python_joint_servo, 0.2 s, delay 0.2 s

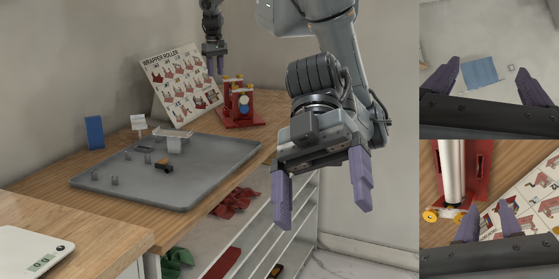R joints 82 106 -117 72 -58 12 126, 135 -769 1037, 0 0 -100, 92 38 0, 34. L joints -20 0 66 134 0 -70 -10, 161 703 1208, 19 82 -54, -77 47 44, 94. Torso joints 625. Base. Camera 331 1212 1499, -8 -93 -35, -99 10 -4
right.servo_j([1.439, 1.857, -2.037, 1.263, -1.010, 0.208, 2.206])
right.gripper.move(0.034)
left.servo_j([-0.346, -0.003, 1.156, 2.340, -0.003, -1.224, -0.171])
left.gripper.move(0.094)
torso.move(0.625)
base.move(0.000, 0.000, 0.000)

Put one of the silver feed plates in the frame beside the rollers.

right.servo_j([1.411, 1.787, -2.000, 1.473, -0.991, 0.088, 2.173])
right.gripper.move(0.020)
